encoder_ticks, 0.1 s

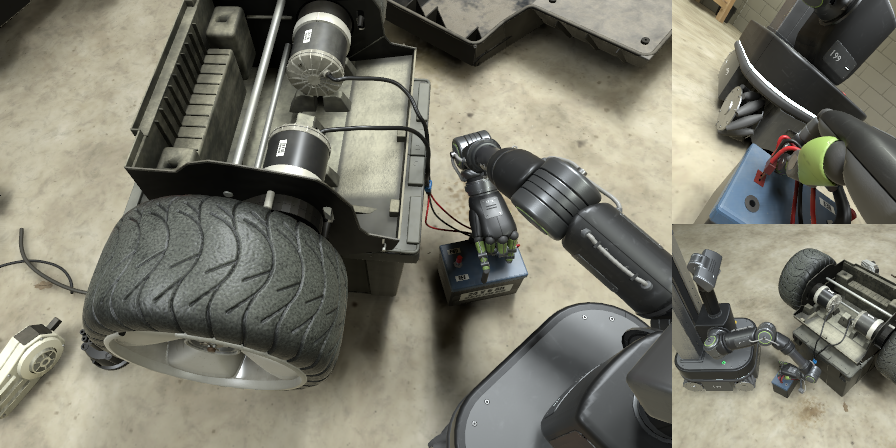R joints 110 -8 -25 72 -146 105 5, 365 -173 135, -37 9 -92, -79 49 37, 0, tips 17 54 110, 19 67 113, 6 50 62, -12 48 56, -37 112 79. Torso joints 26. Camera 172 295 1119, 42 -23 -88, -63 -77 -10
3298,1954,1768,2864,389,3246,2106,0,17,54,110,19,67,113,6,50,62,-12,48,56,-37,112,79,26

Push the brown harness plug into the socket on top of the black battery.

3294,1955,1769,2858,390,3247,2108,0,17,56,109,19,64,112,6,50,63,-12,48,57,-37,112,79,26
